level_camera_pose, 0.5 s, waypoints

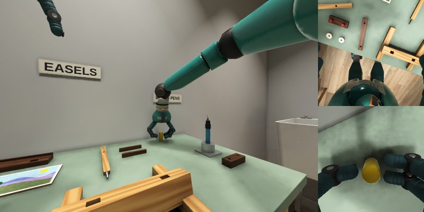R 9 162 578, -4 96 28, 99 0 15, 29, tips 0 -24 129, 12 23 131, -12 23 131. L -239 -143 157, 0 100 0, 69 0 73, 126, tips 0 75 145, 12 -74 147, -12 -74 147. Base. Camera 182, 0 1 100, 100 0 0
R502541395496596528599500515029t500500500i500500500m500500500 L440464289500600500569500573126t500500500i500500500m500500500 B500500500

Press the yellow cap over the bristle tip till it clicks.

R502540395496596528599500515014t500506500i500491499m500491500
